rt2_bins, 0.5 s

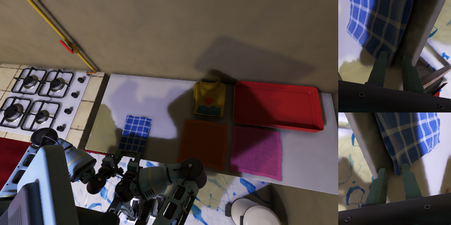R 395 -76 27, 74 8 -67, 67 -9 74, 24. L 397 34 26, 74 -7 -67, -68 -7 -73, 24. Base. Camera 363 -348 898, 33 16 -93, 16 -98 -11

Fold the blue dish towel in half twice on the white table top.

0 128 128 128 128 128 128 200 128 128 128 128 128 128 199 54 106 128
